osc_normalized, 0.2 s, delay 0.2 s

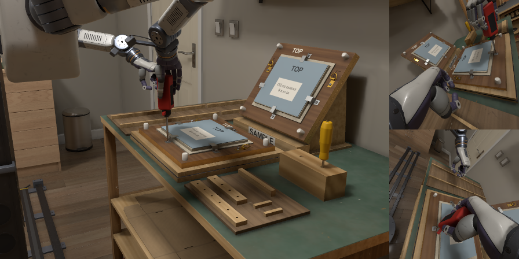R 402 -1 213, 0 -3 -100, 44 90 -3, 33, tips 28 24 124, 21 74 125, 3 70 125, -13 67 121, -27 68 110. L 471 270 161, 9 -24 -97, -63 74 -24, 5, tips 17 -33 106, 18 -61 108, 6 -43 74, -9 -40 65, -22 -39 59. Base. Camera -81 -1177 493, 43 85 -30, 89 -45 0

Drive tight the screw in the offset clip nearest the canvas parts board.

[0.003, 0.000, 0.007, -0.007, 0.003, 0.038, 0.66, -0.025, -0.003, 0.008, 0.000, 0.000, 0.000, 0.001, 0.007, 0.009, -0.003, 0.000, -0.003, 0.000, 0.000, 0.000, 0.000, 0.000, 0.000, 0.000, 0.000, 0.000, 0.90, 0.000, 0.000, 0.000, 0.000, 0.000, 0.000, 0.000, 0.000, 0.000, 0.000, 0.000, 0.000, 0.000, 0.000, 0.000, 0.000, 0.000, 0.000]
